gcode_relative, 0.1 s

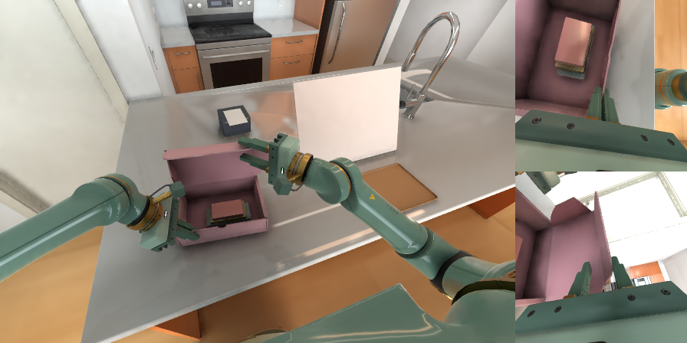R 468 -109 218, 75 66 -6, 8 -1 100, 36. L 385 56 55, -7 -50 -87, -99 13 0, 3. Base. Camera 125 -25 521, 65 -22 -73, -32 -95 0

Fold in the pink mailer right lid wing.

T1 G91 G1 X-3.5 Y-11.2 Z8.0 A0.9 B8.3 C-0.8 S40.3
T2 G91 G1 X0.0 Y0.0 Z0.0 A0.0 B0.0 C0.0 S0.0
